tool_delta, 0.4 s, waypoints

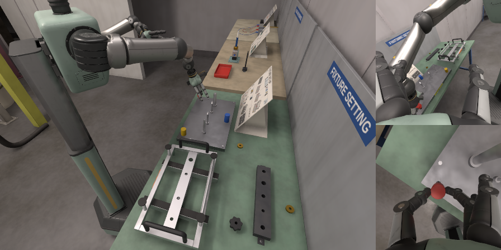R 69 679 1132, 32 94 11, 37 -2 -93, 26, tips 0 -23 144, 23 85 143, 0 20 146, -23 79 145. L -214 343 1094, 38 14 -91, -86 42 -30, 126, tips 0 76 145, 23 -103 129, 0 -74 147, -23 -103 129. Base. Camera 772, -1 66 75, 100 2 0

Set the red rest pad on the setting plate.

R506501507500500500485t500514495i500500500m500478492r500500500 L500500500500500500500t500500500i500500500r500500500 B499500500
